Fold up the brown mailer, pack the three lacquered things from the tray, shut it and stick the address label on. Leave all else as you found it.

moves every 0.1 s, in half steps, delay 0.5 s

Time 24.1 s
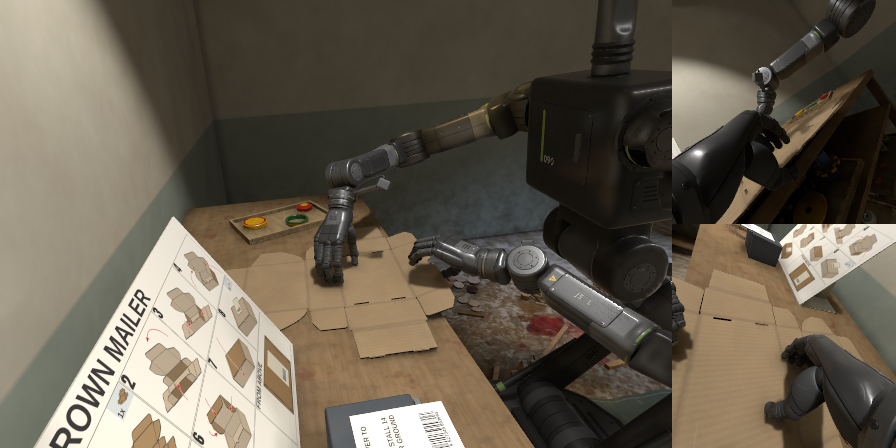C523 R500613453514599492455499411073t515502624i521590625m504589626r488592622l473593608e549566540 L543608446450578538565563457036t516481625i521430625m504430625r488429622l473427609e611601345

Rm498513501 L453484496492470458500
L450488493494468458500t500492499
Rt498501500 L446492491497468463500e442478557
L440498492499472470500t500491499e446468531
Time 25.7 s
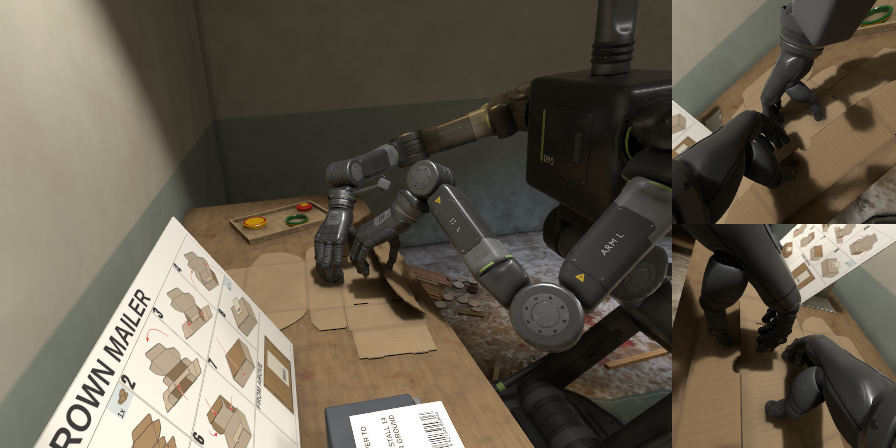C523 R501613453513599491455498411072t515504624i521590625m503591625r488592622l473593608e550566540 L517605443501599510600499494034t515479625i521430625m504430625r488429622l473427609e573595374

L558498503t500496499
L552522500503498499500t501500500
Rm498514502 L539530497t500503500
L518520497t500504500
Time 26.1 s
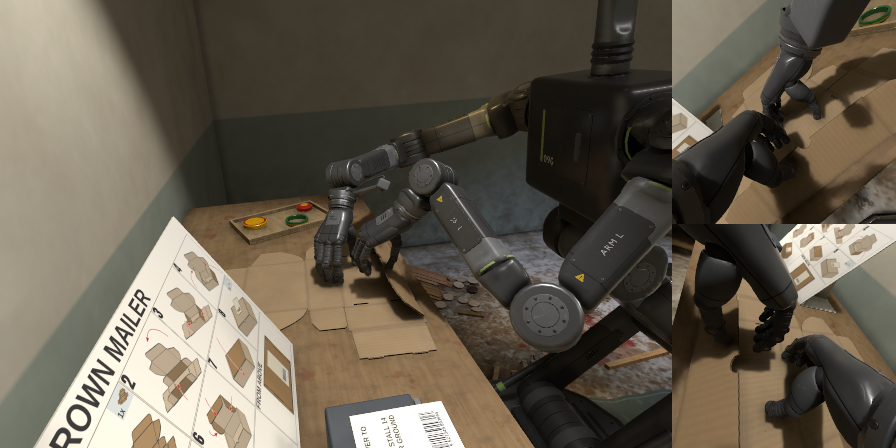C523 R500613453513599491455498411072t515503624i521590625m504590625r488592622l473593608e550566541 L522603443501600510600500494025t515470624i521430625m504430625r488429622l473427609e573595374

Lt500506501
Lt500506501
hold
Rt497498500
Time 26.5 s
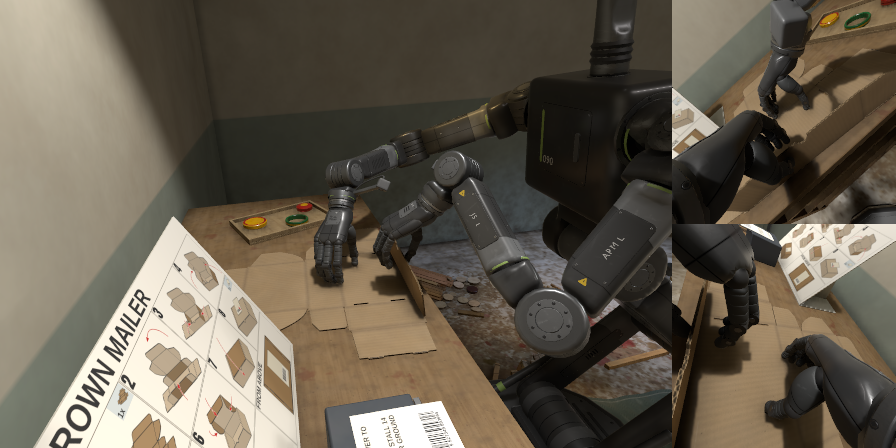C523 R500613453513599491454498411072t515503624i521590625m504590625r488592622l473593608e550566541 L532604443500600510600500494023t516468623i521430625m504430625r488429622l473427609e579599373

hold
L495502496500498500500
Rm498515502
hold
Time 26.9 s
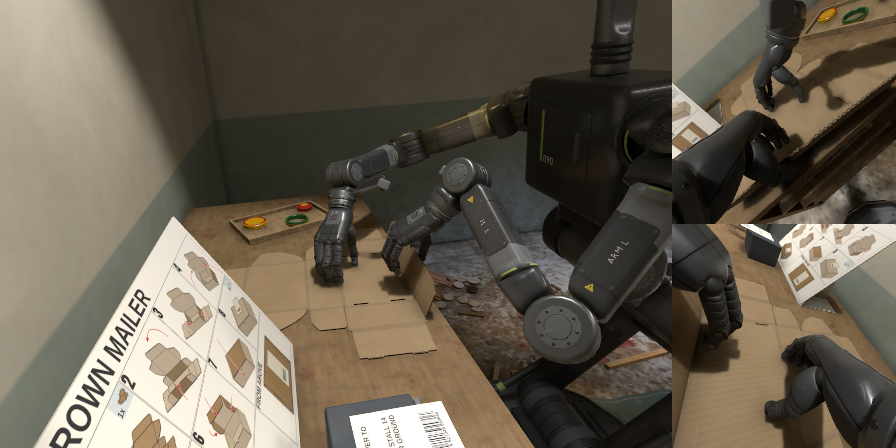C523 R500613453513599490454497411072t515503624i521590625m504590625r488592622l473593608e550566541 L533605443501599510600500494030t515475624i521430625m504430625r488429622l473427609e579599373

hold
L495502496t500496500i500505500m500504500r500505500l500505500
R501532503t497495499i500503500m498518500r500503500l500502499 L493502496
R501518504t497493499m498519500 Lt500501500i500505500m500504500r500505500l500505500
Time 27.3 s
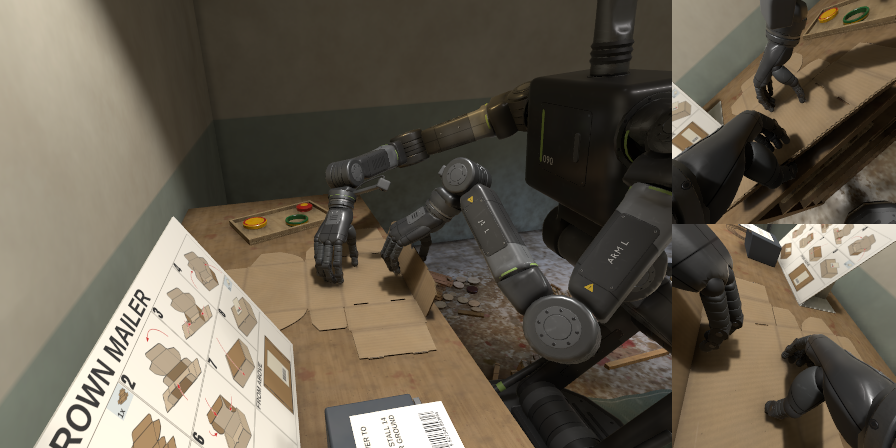C523 R500613453513599490454497411072t515503625i521590625m504590626r488592622l473593608e550566541 L533606443500599510600500495031t515476624i521430625m504430625r488429622l473427609e579600373

R502498507m498520500 L495500496i500505500m500504500r500505500l500505500
R501480504t501498500 Li500505500m500504500r500505500l500505500
R502460507505500497500t502504500i500497500m500504499r500497500l500491502 Li500505500m500504500r500505500l500505500
R518438529507502513500t502511501i500491500m501488500r500492500l500488502 Li500505500m500504500r500505500l500505500
R536430558511506524500t501514500i500488500m502486500r500488500 Li500505500m500504500r500505500l500505500
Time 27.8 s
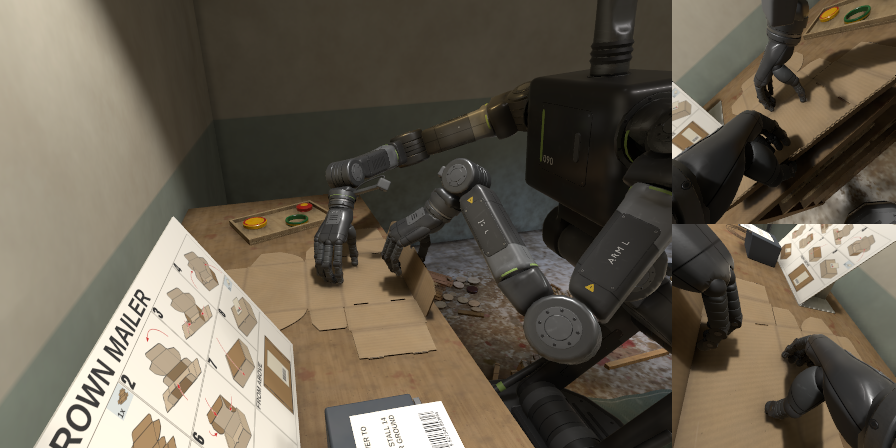C523 R500613453513599491454497411079t513500624i521593625m504595626r488594622l473595607e550566541 L533606443500599510600500495025t515474624i521435625m504434625r488434622l472432609e579600373

R554438576510510522500t501511500i500495500m501489500r500494500e546456586 Li500505500m500504500r500505500l500505500
R565454579507512513500t500504500i500496500m500489500r500495500 L504500501i500505500m500504500r500505500l500505500
R572470577501514503500t500502500m500488500r500497500 L500506500i500506500m500504500r500505500l500505500
R577478576499514497500m500488500 L501510498m500504500
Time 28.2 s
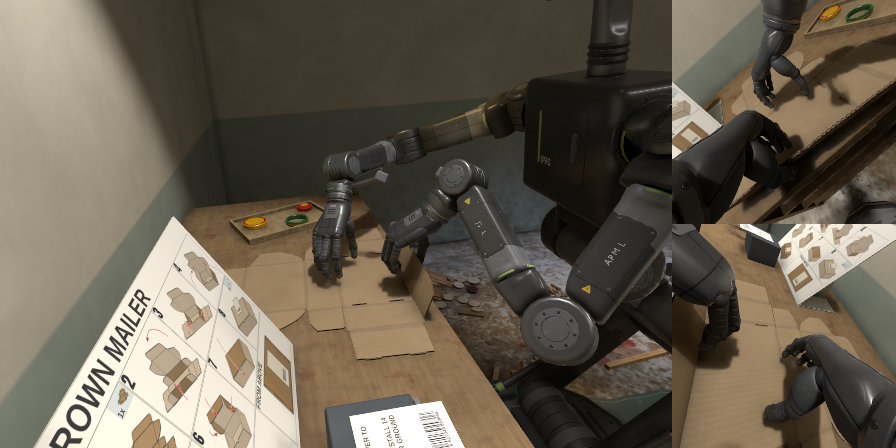C523 R502604458509599495454499411075t515505624i521587625m503601626r488589622l473585609e550563544 L532606442501599510600500495021t515476624i521442626m504440625r488442622l472440609e579599373

R580484578499514496500t500504500i500497500m500501500 Lm500505500
R578488573499514496500t501516498i499491499m500500499 L503504497t500497500m500499500
R559520552499512496500t500502500i500499500m500498499 L503500499t501487498i499505498m500501499
R533554527t500496500i500503500m500494500 Lt500495500i500499500m500502500
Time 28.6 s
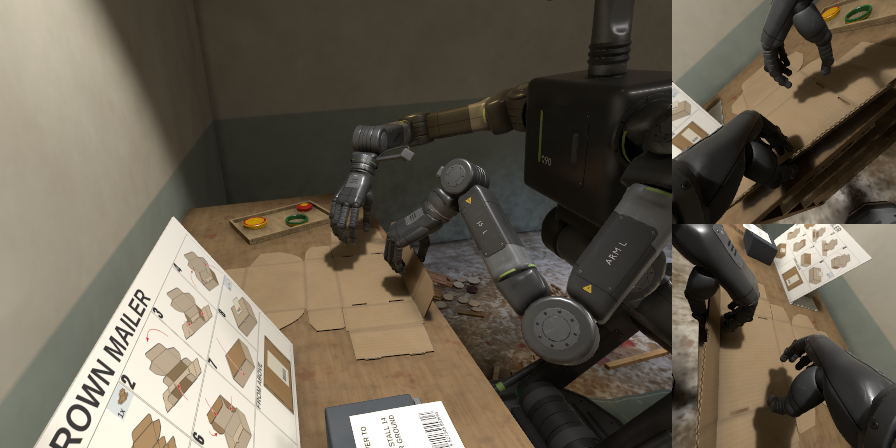C523 R513596472500600498447498415058t515512624i521581625m504588626r488582622l473583609e562555562 L532606443500599510600500495016t515476624i521447626m504444625r488447622l472445609e579600373

R506576506501502496500 Lt500496500i500501500m500500501r500501500l500501500
R483572493501500498500 Lt501485496i499510496m500502498r500504500l500504500
R461548484500494500500 Lt503471488i498517492m500506496
R444518478497490501500e460516473 Lt504466484i498520490m501508495
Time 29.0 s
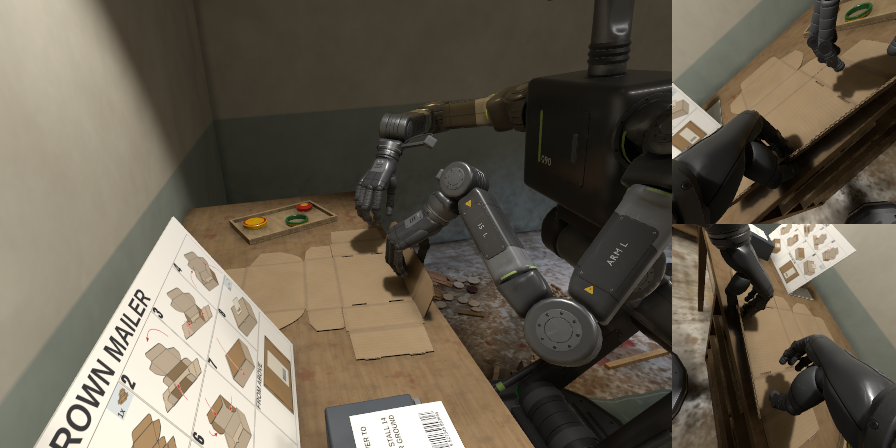C523 R527595487502600497439498421043t515522624i521575625m504584625r488581622l473583609e579550575 L533607443500599510600500495008t516472624i521452625m504446625r488449622l472447609e580600372

R442498463494484506500e453512469 Lt503470485i498521489
R452490447489478509500 Lt503470486i497525487m500506498
R473488431484472510500 Li497526486m500506498
R495486423482468509500t500502501
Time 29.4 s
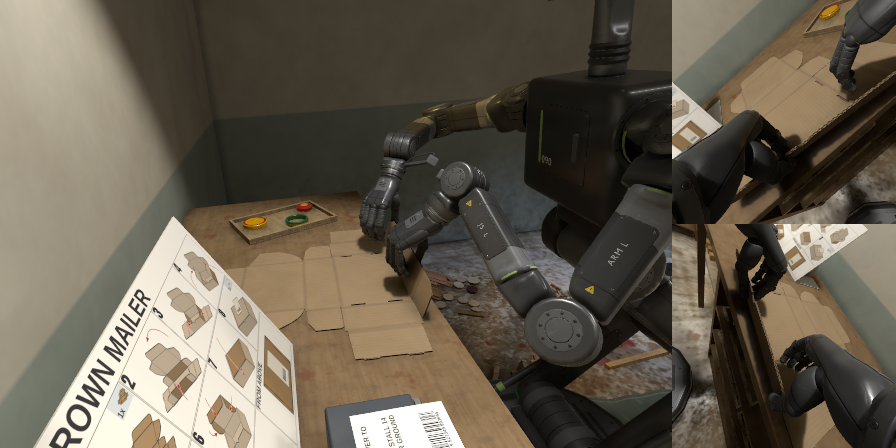C523 R525609487503600497439499421051t515514624i521580625m504580625r488581622l473583609e578555574 L532607443500599510600500495000t516465623i521451625m504450623r488452622l472450609e580600372

R520488424483468507500
R538490432485470508500t501503500
R548492452487476507500t502504500
R553496471491482503500t502504500
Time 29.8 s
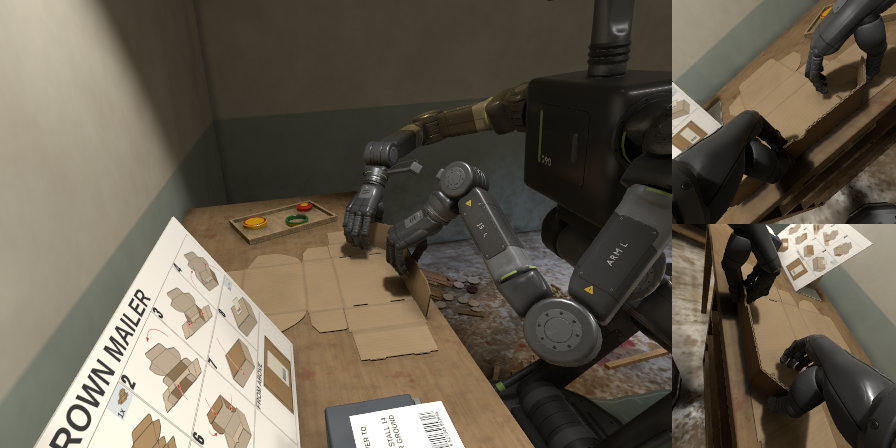C523 R515608477500599490452491413054t514511624i521580625m504580625r488581622l473583609e569558567 L532607443500599510600500495000t516464623i521451625m504452623r488453622l472451609e580600373

R536498486
R508498494t502503500i500498500m500497500r500497500l500496500
R465488491497500503500t501505500i500492500m500495500r500492500l500494500 Li497524487
R428476488494500506500i500490500m500495500r500495500l500494500
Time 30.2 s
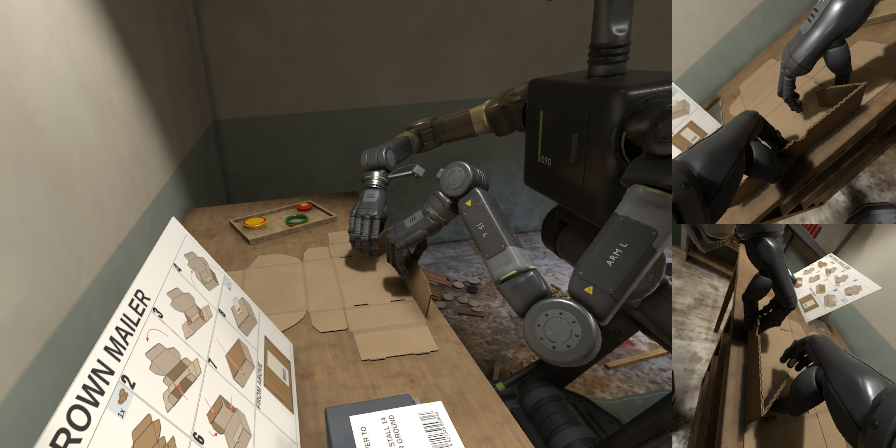C523 R521606463498598479472479406053t514512625i521580625m504580625r488581622l473583609e566562563 L532607443500599510600500495000t516464623i521451625m505453623r488453622l472451609e580600373

R409468503485500508500t500505500i500495500m500495500r500495500l500494500
R410466526479498506500t500504500i500497500m500495500r500495500l500495500 L501498498
R416466553472494502500t500504500m500496500r500496500 L501482498e487488500
R423466570468490501500t500505499i500497500m500499500 L501460498500502500500
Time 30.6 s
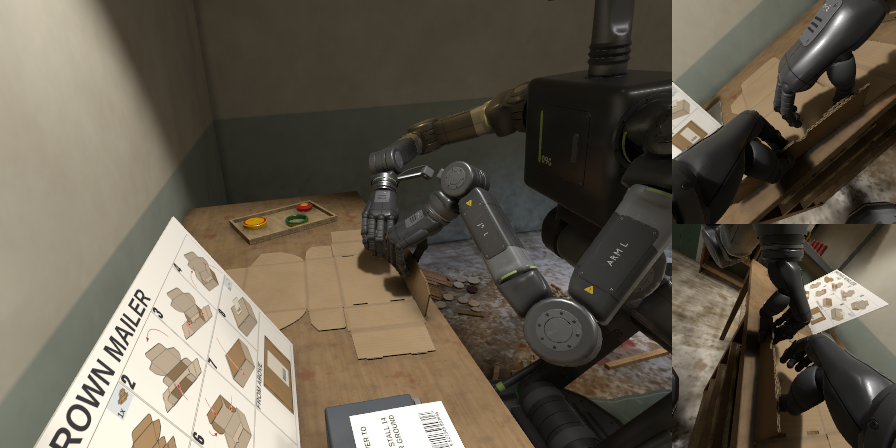C523 R523606461498597476476476406046t515516625i521577625m504577625r488577622l473579609e566563563 L532607443500599510600500495000t516464623i521451625m505453623r488453622l472451609e580600373

R428470576468492502500t501514497i500493499m500497499 L492448498
R428478576468494502500t500504499i500499500m500499500 L484450497t502470486i497524487m500506496e461468503
R425488573472500504500t500497500i500502500 L477452495e456456493
R422500570476506503500t500493502i500504501 L471454491e459456491
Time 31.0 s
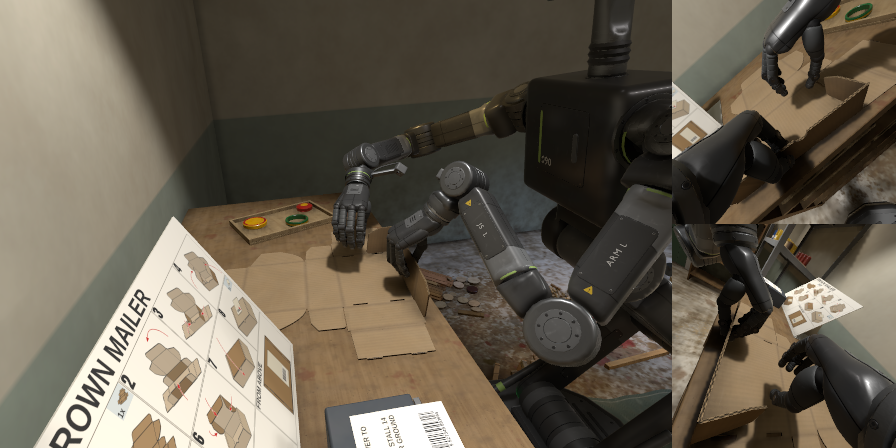C523 R502598467496592460480460411034t515522625i521570625m504571625r488571622l473573609e564566559 L532605443501599510600500495000t516464623i521451625m505452623r488453622l472451609e579599373

R422508568478510504500t500496501 L471454491e463456492
R426510563480512504500 L475456494e463456491
R454506540 L485470495500502500500e477468493
R483502515497504501500 Lt502471486m500507496r501506497e491486495
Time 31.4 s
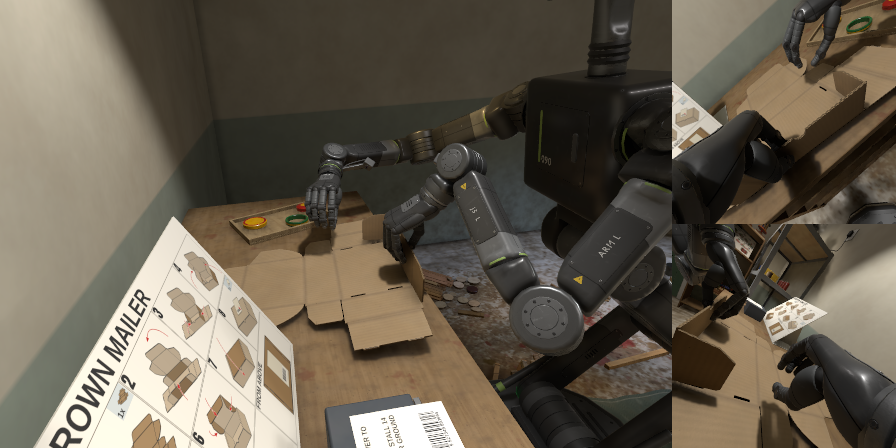C523 R487594482495581441483441421028t515526623i521569625m504570625r488571622l473573609e563570555 L528595442500599510600500494000t516463623i521451625m505452623r488453622l472451609e572593373

hold
hold
hold
hold
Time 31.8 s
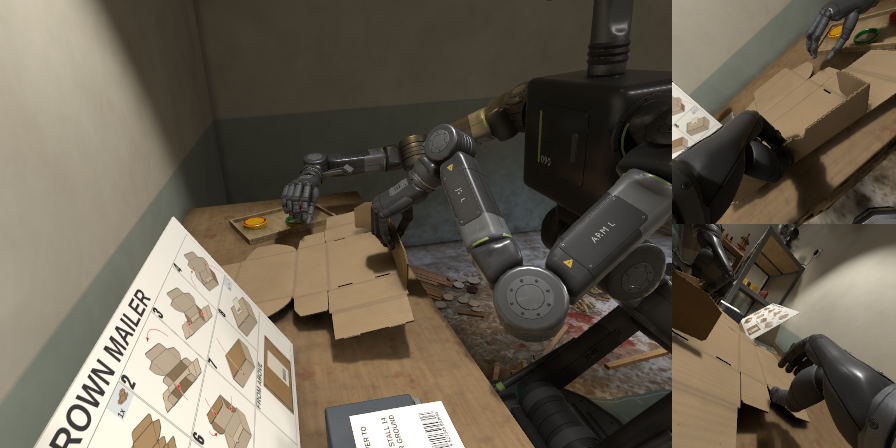C523 R474596492491573433479432429031t515524624i521570626m504570625r488571622l473573609e556571547 L524589441501600510600500494000t516463623i521451625m505452623r488452622l472451609e565585371

hold
L504498499
R503498497 L507496498
hold
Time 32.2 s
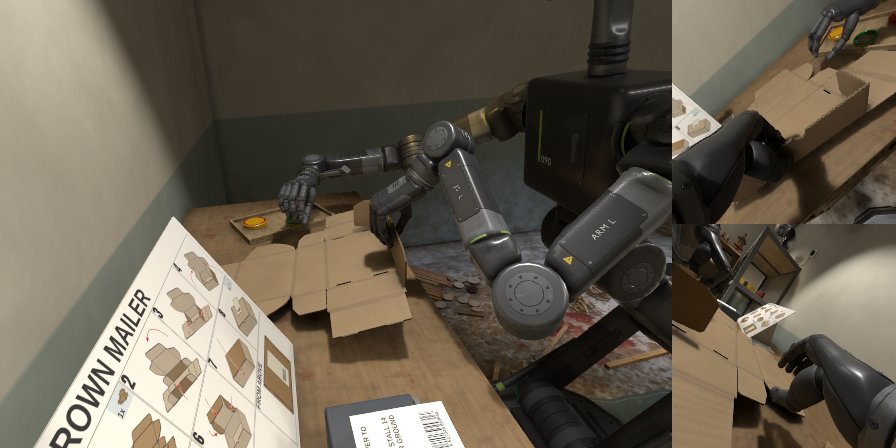C523 R474596492490573433479432429031t515524624i521570626m504570625r488571622l473573609e556571547 L524588441501599510600500493000t516463623i521451625m503452623r487454621l472451609e565584371

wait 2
R514524502500504500500 Lm502508495r501504498
R526548504500506500500
R530556499500508500500
R525544487e526524512
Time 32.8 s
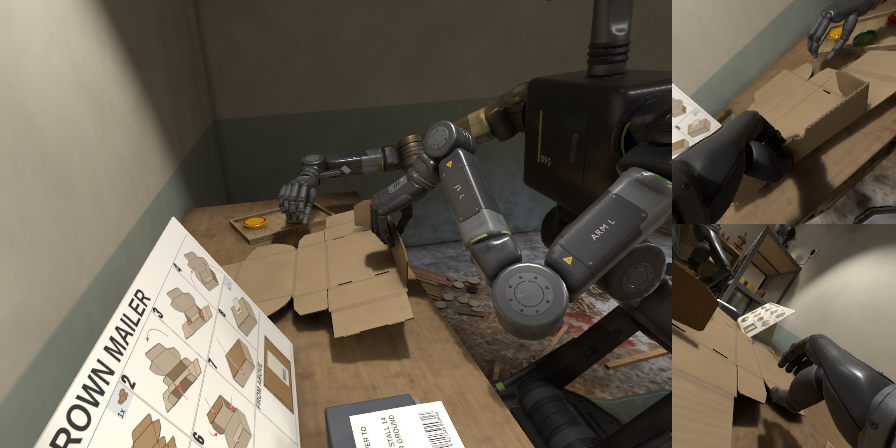C523 R474596492490573433479432429031t515524624i521570626m504570625r488571622l473573609e556571547 L524588441501599510600500493000t516463623i521451625m503452623r487454621l472451609e565585371

R516524469500504500500e513514504
R507508458 L501502498
R503498465506498500500 L501520498
R502504482511494497500 L503542499
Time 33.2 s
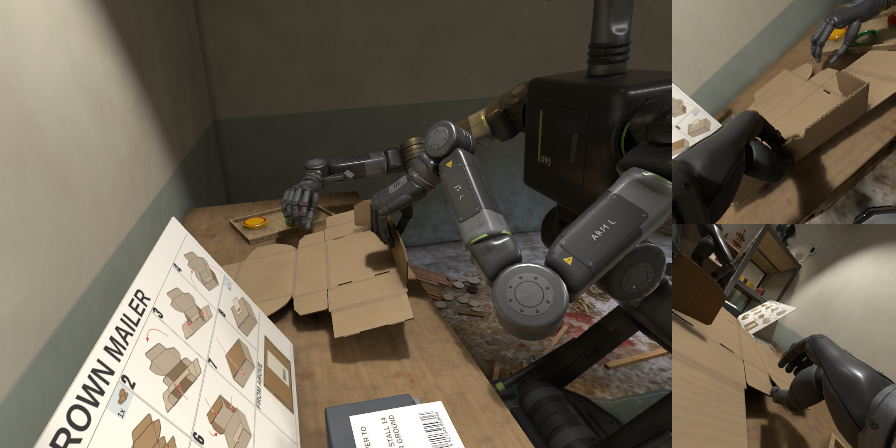C523 R478604493488573433477433430031t515524624i521570626m504570625r488571622l473573609e561576549 L524588441501599510600500493000t516464623i521451625m506452623r487454621l472451609e565585371

R500502492514492496500 L503554499
R502504494516492497500 L503556499
R502502494516492497500 L503556499
R502504494514492496500 L503552499t501478492i497519491m499507496r501503499
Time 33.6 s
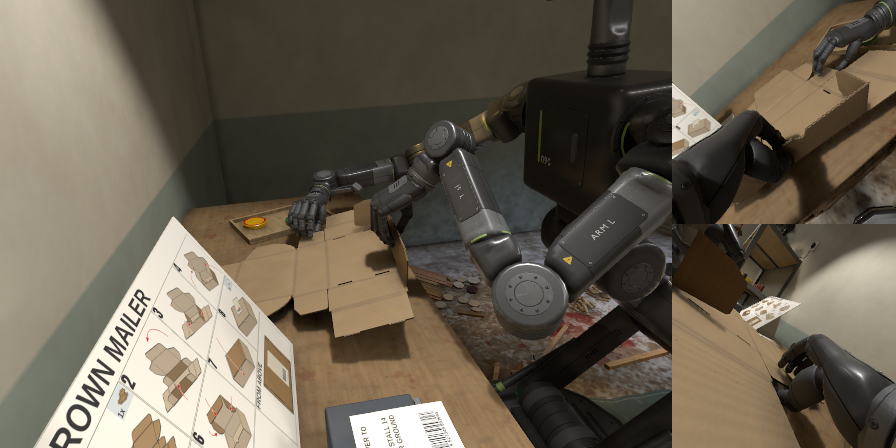C523 R479608486487574434476434429031t515524624i521570626m504570625r488571622l473573609e563578549 L524590441501599510600500493000t516464623i521451625m506452623r487454621l472451609e566585371

R501500496509494499500 L503532499t500492498i499507498m500502499r500501500
Lt500500499i500499500m500499500r500499500l500499500
R503496499 Lt500500499i500498500m501498500r500498500l500498500
Lt500500499i500495501m501497500r500497500l500497500
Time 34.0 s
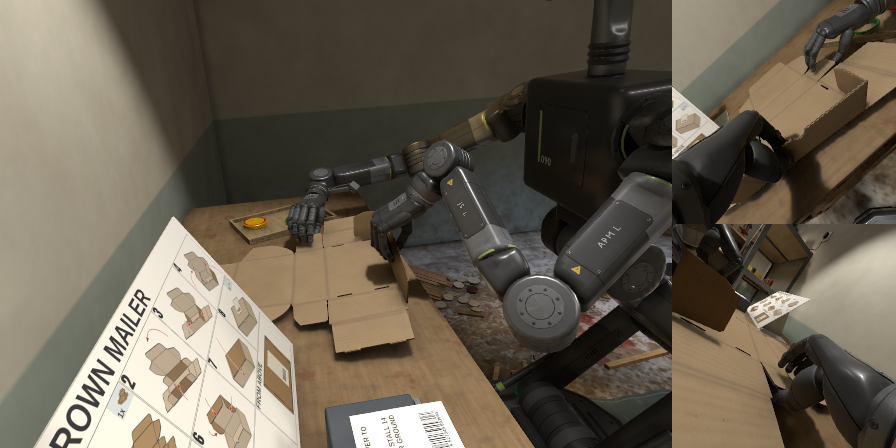C523 R479609486493581442478442422032t515523624i521570626m504570625r488571622l473573609e559575548 L524601441501599510600500493000t516464623i521451625m506452623r487454621l472451609e571591368

Rt500501500 Lt500500499i500495501m501497500r500497500l500497500
Lt500503499i500490500m500492501r500492500l500493500
Lt499507500i501481500m499488502r500484501l500486500
Lt499507501i500484500m499489502r500488500
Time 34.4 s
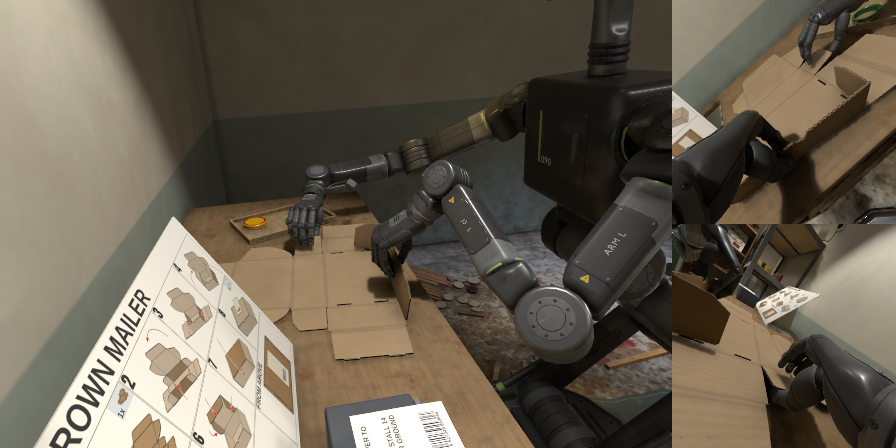C523 R479610485495583445480445419032t515523624i521570626m504570625r488571622l473573609e558574547 L524606441501599510600500493001t516468624i521452625m506452623r488454621l472450609e573592367

Lt499503502i500492500m498493502r500491500
L505496497t500502501i500498500m499494501r500494500l500494500
L523492499500504500500t500506501i500494500m499491501r500490500l500490500
L542484499500508500500t500512500i500488500m500486500r500486500l500487500
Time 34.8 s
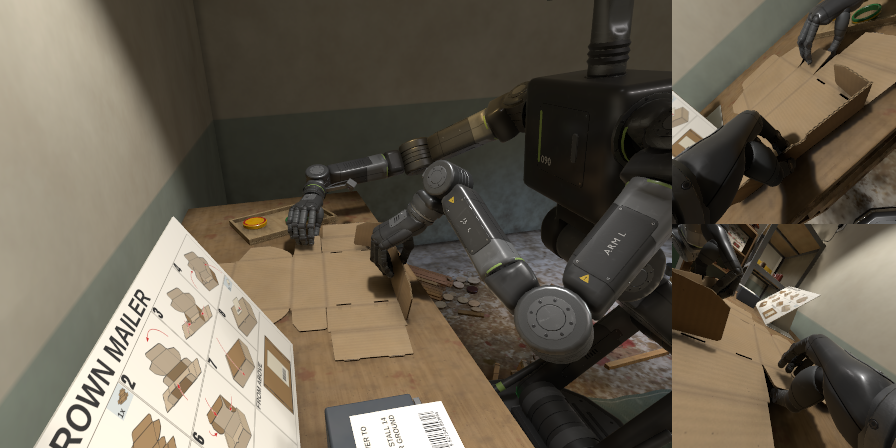C523 R480610485495583445480445419032t515524624i521570626m504570625r488571622l473573609e558574547 L524606441501599510600500493013t516471623i521443625m506443624r488444622l472442609e573592367

Rt501501500 L547462498t500516500i500484500m500484500r500485500l501487500e493492496
L534440498500506500500t500517500i500483500m500483500r500483500l501484499e477478505
L508430502498516499500t500512500i500487500m500487500r500487500l500487499
L483438507494528500500t500505500
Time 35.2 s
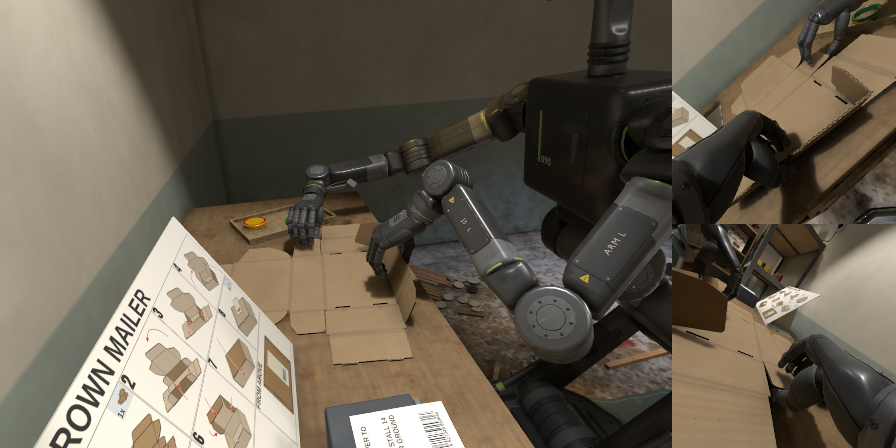C523 R479610485495583445480445419031t515524624i521570626m504570625r488571622l473573609e558574547 L525605441501600510600500493027t515476624i521434625m505434625r488434622l472432609e574592367

L455460511491540501500
L439484512489548501500r500499500
L439504512489554501500
L448516513493556502500
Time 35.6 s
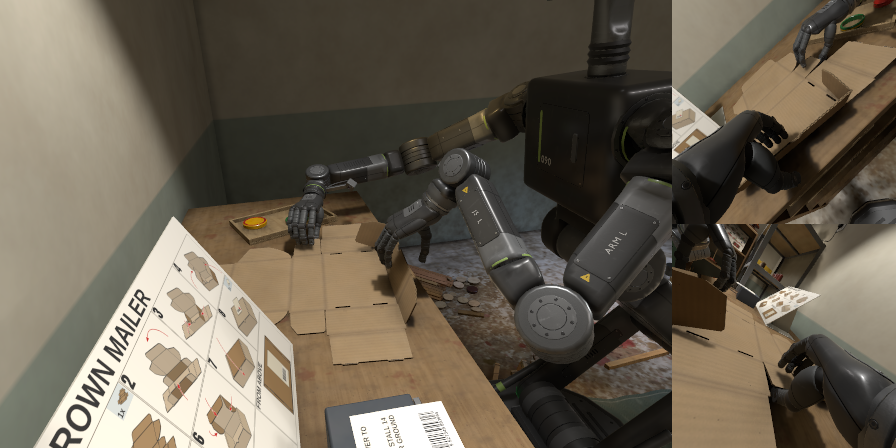C523 R480610485495583445480445419031t515524624i521570626m504570625r488571622l473573609e558574547 L532595441501600509599500486069t515496625i521412626m504412626r487412622l472410609e570589367

Rt499500500 L460530515497556503500
L470544516499556504500
L476552516499556502500
L481556515500556500500
